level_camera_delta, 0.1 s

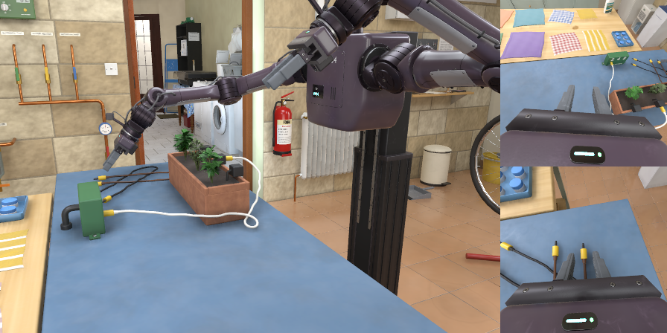R -486 352 1288, -59 78 -21, -33 0 95, 34. L 42 41 749, -75 65 -14, -18 0 98, 34. Base. Camera 1222, 0 27 96, 100 0 0

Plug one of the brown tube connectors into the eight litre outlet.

R491523497500500500500 L499500500 B500500500
